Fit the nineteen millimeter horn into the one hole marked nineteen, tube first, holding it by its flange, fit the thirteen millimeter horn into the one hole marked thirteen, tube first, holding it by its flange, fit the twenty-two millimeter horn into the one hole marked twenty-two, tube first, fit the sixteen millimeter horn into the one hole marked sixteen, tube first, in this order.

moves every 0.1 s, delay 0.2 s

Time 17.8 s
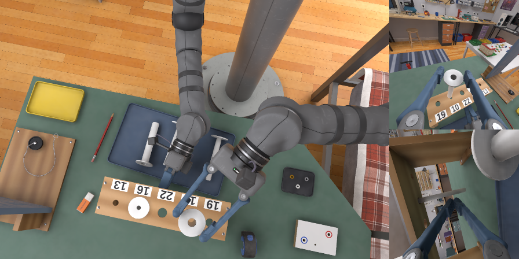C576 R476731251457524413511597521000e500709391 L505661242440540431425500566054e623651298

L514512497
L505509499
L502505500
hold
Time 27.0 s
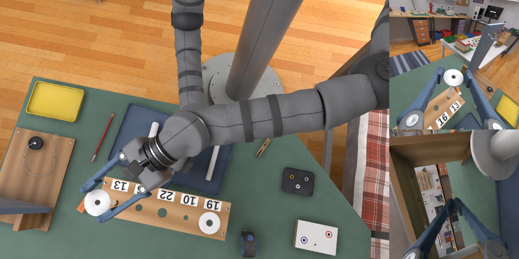C576 R477732251457524413511597521000e500709391 L453666252424541450445500584053e583624303

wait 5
R505498508 L501505501499500500500
R509495517501500501500 L502510501498500501500
R513493526504499502500 L502511501
R514493527506498503500 L501510500
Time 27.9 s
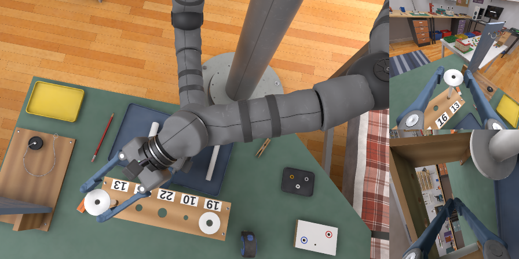C576 R477731252457524413511597522000e500709391 L453667253424540450445501584053e583625303

R511494523508498504500 L500509500
R508496517509497505540 L499509500
R505497512512496506540 L500512500
R504499511514495508540 L500518500
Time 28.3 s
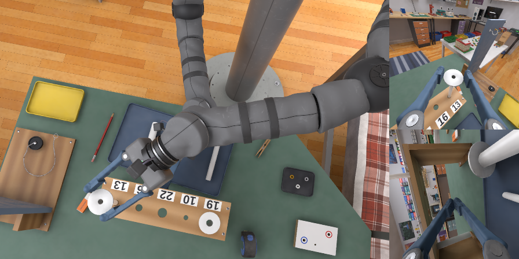C576 R482729261457529414507595529000e500710400 L453671253423539449445501584053e584629303

R504498510516494508540 L500530501
R503498510517493508540 L500541500
R503498509515493507530 L500549500
R503499508513494506500 L500551500
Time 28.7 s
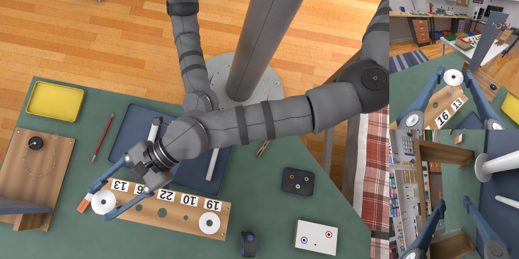C576 R483728266459540418495589546051e496710401 L453678253423539449445501584053e583633304

R502499506509496504500 L500547501
R501499504507497503500 L500540500
L500530500
R500500501502499501500 L500521501500500500513
